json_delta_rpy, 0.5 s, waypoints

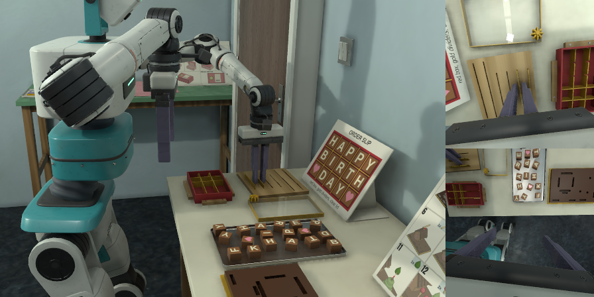R 260 -260 245, 0 0 -100, 0 -100 0, 128. L 513 73 25, 0 -1 -100, -98 -22 0, 13. Base. Camera 335 -1200 562, 5 94 -33, 100 -5 2

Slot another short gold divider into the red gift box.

{"right": {"position": {"x": 0.5, "y": 0.6, "z": 0.3}, "rotation": {"roll": 0.0, "pitch": -0.3, "yaw": 0.0}}, "left": {"position": {"x": -0.4, "y": 0.1, "z": 0.7}, "rotation": {"roll": 0.1, "pitch": 0.5, "yaw": 0.0}, "grip": 0.00}, "base": {"forward": 0.1, "left": 0.0, "turn_left": 0.0}}
